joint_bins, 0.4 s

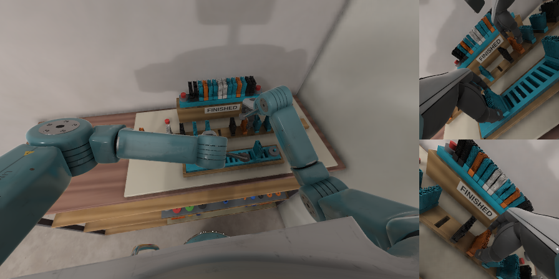R joints 28 14 -13 101 10 -82 16, 548 -226 871, 0 0 -100, 100 0 0, 31, tips 15 14 125, 15 78 126, 6 43 74. L joints 74 4 -100 103 30 -92 102, 414 -58 872, 0 0 -100, -100 1 0, 32, tips 15 -15 125, 15 -78 125, 6 -45 63. Torso joints 325. Base. Camera 133 -11 1370, 56 -9 -82, -15 -99 0

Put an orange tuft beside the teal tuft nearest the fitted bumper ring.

126 127 128 123 128 134 128 38 129 132 127 129 122 126 128 128 126 133 129 135 134 134 121 125 107 128 133 128 128 122 128 128 129 133 128 128 128 128
